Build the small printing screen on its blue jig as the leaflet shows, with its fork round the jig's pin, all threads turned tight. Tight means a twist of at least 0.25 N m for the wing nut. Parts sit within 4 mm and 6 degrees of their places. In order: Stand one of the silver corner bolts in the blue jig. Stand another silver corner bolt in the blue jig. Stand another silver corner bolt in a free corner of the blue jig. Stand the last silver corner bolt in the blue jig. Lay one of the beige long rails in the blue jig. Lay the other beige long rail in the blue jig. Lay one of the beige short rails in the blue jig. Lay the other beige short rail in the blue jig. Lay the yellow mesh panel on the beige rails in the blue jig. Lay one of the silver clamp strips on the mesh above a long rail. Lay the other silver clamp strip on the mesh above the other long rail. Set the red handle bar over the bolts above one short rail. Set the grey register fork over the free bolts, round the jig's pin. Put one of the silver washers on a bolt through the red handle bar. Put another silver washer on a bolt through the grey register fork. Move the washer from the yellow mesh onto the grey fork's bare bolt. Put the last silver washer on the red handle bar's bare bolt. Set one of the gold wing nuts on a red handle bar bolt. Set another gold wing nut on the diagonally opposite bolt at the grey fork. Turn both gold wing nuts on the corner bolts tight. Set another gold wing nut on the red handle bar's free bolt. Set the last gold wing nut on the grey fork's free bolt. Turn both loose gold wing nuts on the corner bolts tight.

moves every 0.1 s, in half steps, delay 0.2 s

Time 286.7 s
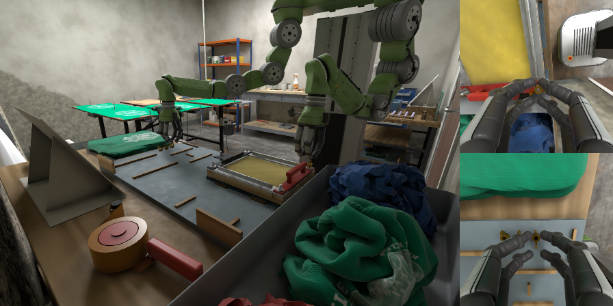C520 R429574508500600500564500577012t518486647i518514647m482514647r482487646e506511518 L562560420493599492575510565003t518510647i518491647m482491647r482509647e629529457

R502516499t500506500i500495500m500495500
Rt500505500i500495500m500495500r500504500
Rt500505500i500495500m500495500r500504500
R503498501t500500499i500499500m500495500r500504501
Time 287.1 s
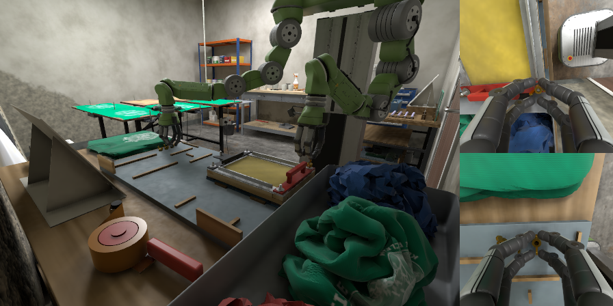C520 R429578508500600500565499576002t518492647i518509647m482509647r482490646e505512518 L562560420493599492575510565003t518510647i518491647m482491647r482509647e629529457

Rt500504498i500494497m500495497r500504498
Rt500510495i500487493m500488493r500511494
Rt500515493i500481490m500481490r500518490
R503494501i500480490m500481490r500519490
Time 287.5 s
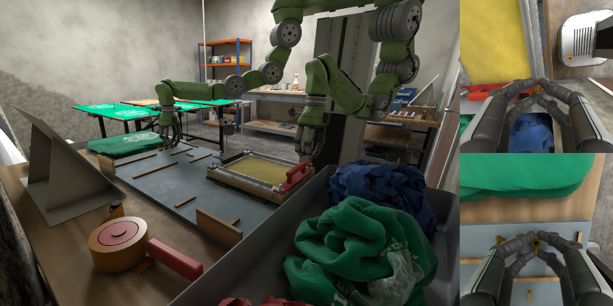C520 R429578508500600500565499576000t518493647i518508646m482507646r482492646e505512518 L562560420493599492575510565003t518510647i518491647m482491647r482509647e629529457

R503480501
R505462497r500518491
R515442481
R530428461500498500500
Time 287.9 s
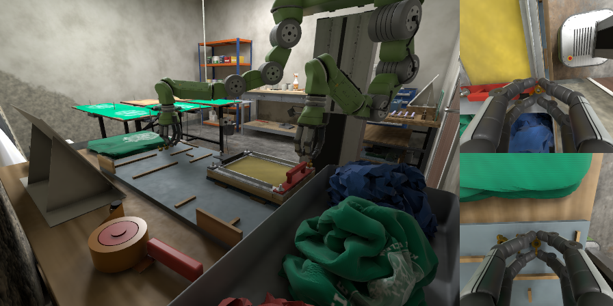C520 R429575508500600500565500576000t518493646i518508646m482506646r482492646e506511518 L562560420493599492575510565003t518510647i518491647m482491647r482509647e629529457

R550424433
R567428409500498500500
R576452396499496498500
R578476391501496497500
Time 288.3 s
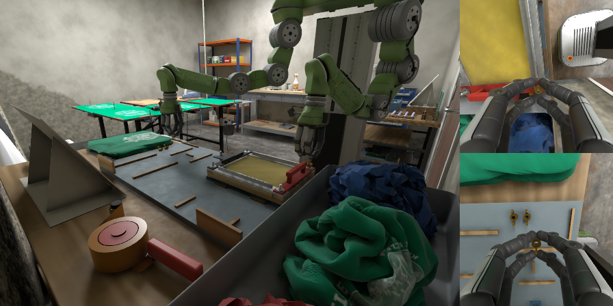C520 R438560495499600500564500577000t518493646i518507646m482506646r482492646e513509513 L562560420493599492575510565003t518510647i518491647m482491647r482509647e629529457

R578492391
R579498392499496498500
R579498392
R579498392499496498500 L503498501
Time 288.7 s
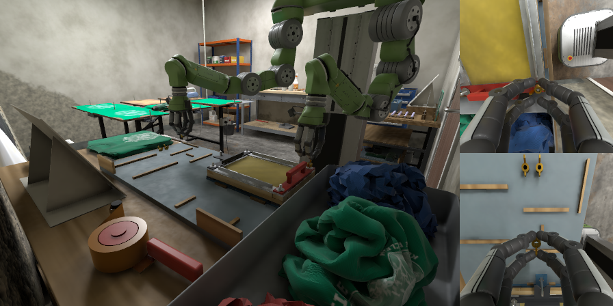C520 R454557471500600501562500578000t518493646i518507646m482506646r482492646e522511505 L562560420493599492575510565003t518510647i518491647m482491647r482509647e629529457

R579498392
R578500395500496500500
R576498396
R576498396497498499500
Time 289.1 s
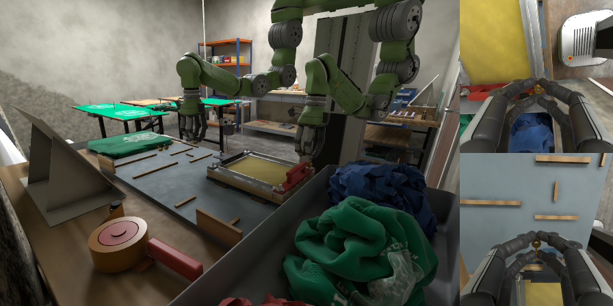C520 R471557448500600501560499580000t518493646i518507646m482506646r482492646e528512496 L562560420493599492575510565003t518510647i518491647m482491647r482509647e629529457

R572498402497498499500
R565500410497496499500
R552506428
R539512448
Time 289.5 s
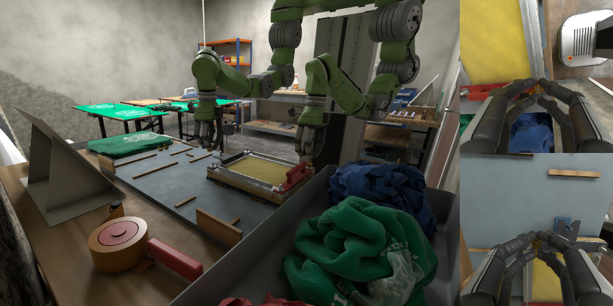C520 R486557427500600501558499581000t518493646i518507646m482506646r482492646e531511486 L563560420493599492575510565003t518510647i518491647m482491647r482509647e629529458

R524518471
R512522488
R504518498
R501510502
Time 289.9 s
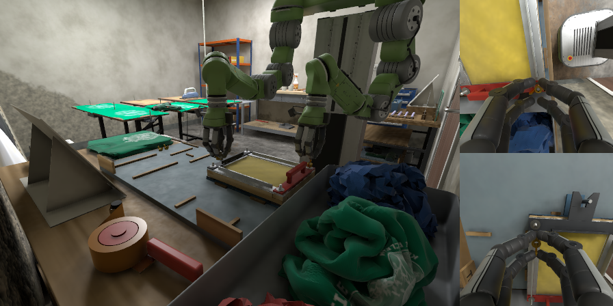C520 R491561418500600501558500581000t518493646i518507646m482506646r482492646e533512482 L563560420493599493575510565003t518510647i518491647m482491647r482509647e629529458

hold
hold
hold
hold
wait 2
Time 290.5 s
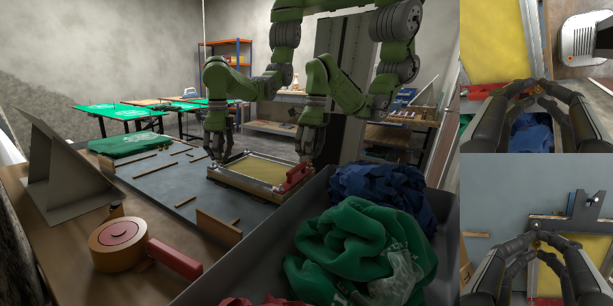C520 R491562418500600500558500581000t518493646i518507646m482506646r482492646e533513482 L563560420493599493575510565003t518510647i518491647m482491647r482509647e629529458

R500498504
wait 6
R497500504
R490502507
R484502512
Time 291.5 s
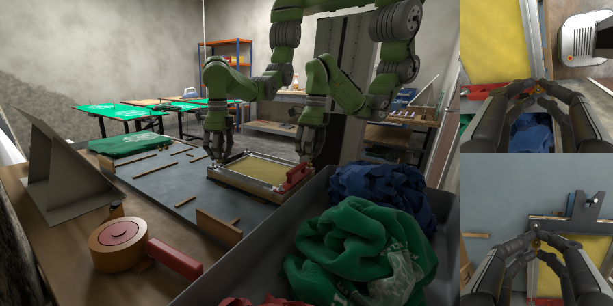C520 R491562419500600500558500581000t518493646i518507646m482506646r482492646e533513482 L563560420493599493575510565003t518510647i518491647m482491647r482509647e629529458

R481502516
R482502513
R487500511
R495500504
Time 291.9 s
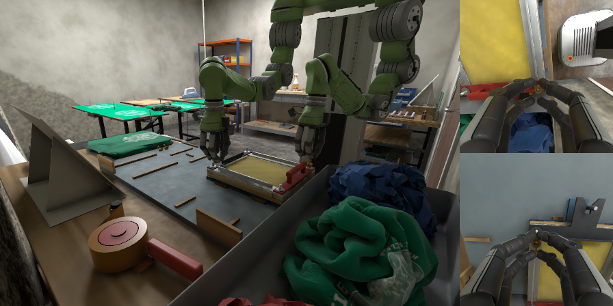C520 R487563421500600500558500581000t518493646i518507646m482506646r482492646e531513483 L563560420493599493575510565003t518510647i518491647m482491647r482509647e629529458

R499502503
R501504502
R503506501t500514493i500481490m500483491r500519490
R503504501
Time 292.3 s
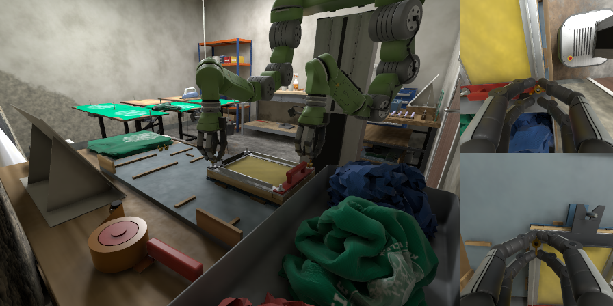C520 R486564422500600500558500581000t518493646i518507646m482506646r482492646e531514483 L563560420493599492575510565003t518510647i518491647m482491647r482509647e629529458

R501504502
R501502502
hold
hold
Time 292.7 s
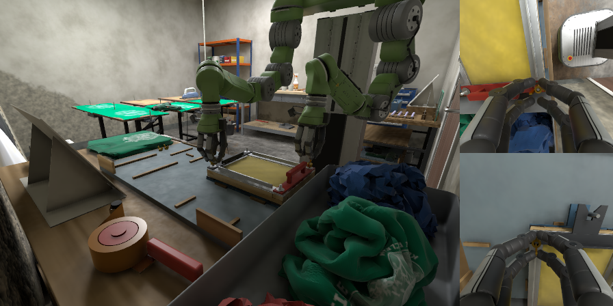C520 R486565422500600500558500581000t518494646i518508646m482507646r482492646e531514484 L563560420493599493575510565003t518510647i518491647m482491647r482509647e629529458

R501504502 L510504493
R503508501500506500500 L515510486500504500500e507500501
R503506501500544500500 L511518490499518498500e511498504
R503506501500584500500 L505524497496540497500
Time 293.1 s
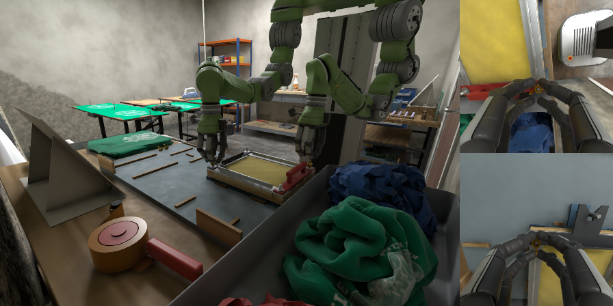C520 R486566422500600500558500581000t518494646i518507646m482507646r482493646e531514484 L564561419493599493576510565003t518510647i518491647m482491647r482509647e630530458

R503506501500604500500 L502518499495574494500
R503504501502608499500 L500506500492602493500
R503504501501608497500 L500500500492610493500
R503504501499608498500 L500500500493608490500
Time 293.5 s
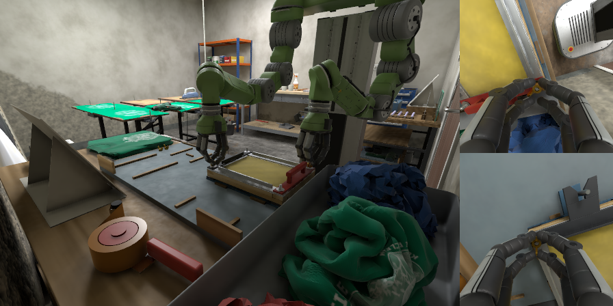C520 R486566422500600500594500534000t518494646i518507646m482507646r482493646e531516483 L565565418493600493595509529003t518510647i518491647m482491646r482509647e632528459

R503504501500608500500 L500500500493606490500
R503504501500610500500 L501500502492606493500
R501504502500610500500 L503500501492606493500m500499501e506480504
R501504502500608500500 L503498501493606490500
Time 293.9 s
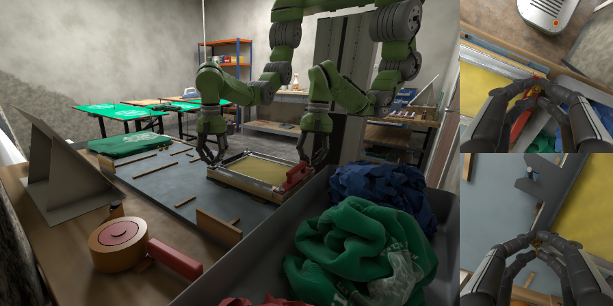C520 R486566422500600501590500457000t518494646i518507646m482507646r482493646e530519483 L564565418494600493587502451003t519510647i518491647m482491646r482509647e633525459

R501506502500608500500 L500500500493608490500m500498501
R501506502498608501500t500511495i500486494m500486494r500514494 L500500500494608492500m500499500
R501504502498610501500t500504498i500495498m500495498r500505498 L501500502492606493500
R501504502500602500500t500499500i500501500m500501500r500499500 L501500502492606493500
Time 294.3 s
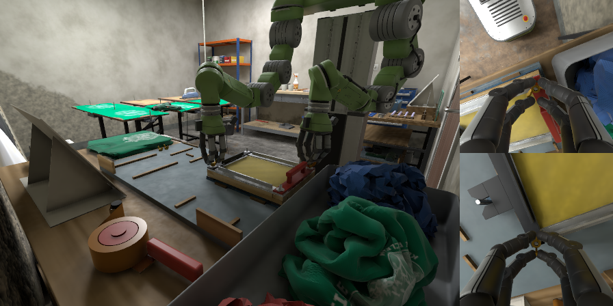C520 R486566422500600500532500405000t518494646i518507646m482507646r482493645e530521482 L565565418494600492525494403003t519509647i518491647m482491647r482509647e633521460

R501506502500566500500t500499500i500501500m500501500r500499500e500506500 L500500500491606491500e504476503
Rt500499500i500502500m500501500r500498500 L502502499493600490500
Rt500498500i500502500m500502500r500498500 L503500501496564495500
Rt500495499i500505500m500505499r500495500
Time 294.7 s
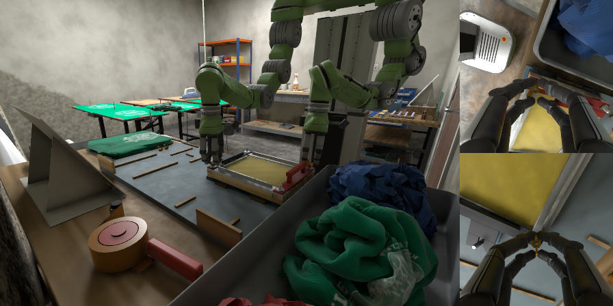C520 R486567422500600500474500403002t518491647i518509646m482509647r482491646e530522483 L564565418494599492450490414003t519509647i518491647m482491646r482509647e634517460

Rt500494499 Lm500498501
Rt500496500i500504500m500504500
Ri500503501r500498501
R503498501 Lt499500500
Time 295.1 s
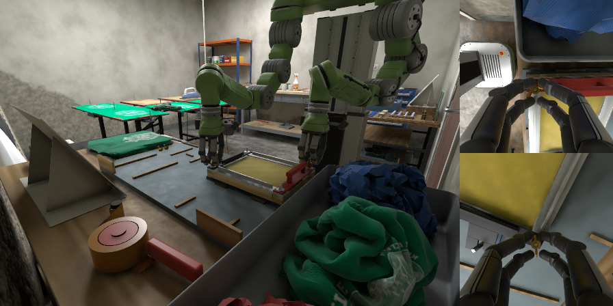C520 R486567422500600500474500403011t518486646i518513646m482513646r482487646e530522483 L564565418493599492434490425003t519509647i518491647m482491647r482509647e635516460

hold
hold
hold
R501484502t500499500i500501500m500502500r500498500 L501492502504452503500m500499500
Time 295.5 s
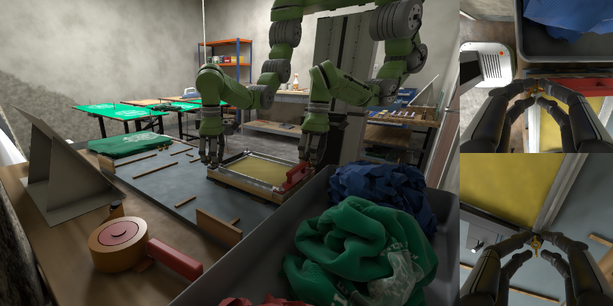C520 R486567422500600500474500403014t518485647i518515647m482515646r482485647e530522483 L565565418493599492435490425003t518509647i518491647m482490647r482509647e635516460

R501470502500494500500 L501486502505410506500
R501472502500456500500r500499500 L501488502504432505500t501500500
R502484504500414500500t500503500i500496500m500498500r500504500 L501494502501474502500m500501500
R502492504500392500500t500505500i500494500m500496500r500505500
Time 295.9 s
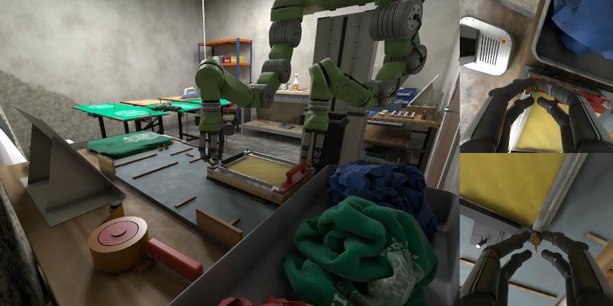C520 R486562422500600499487499401016t518484647i518516647m482516646r482484647e530520482 L565563418494599492471491405003t518509647i518491647m482489647r482509647e634518460

R501496502502388499500t500505500m500496500r500506500
R501498502500388500500t500504500m500496500
R501500502500390500500t500502499i500496498m500497499r500504498
R501498502500390500500t500506498i500490496m500491497r500509496
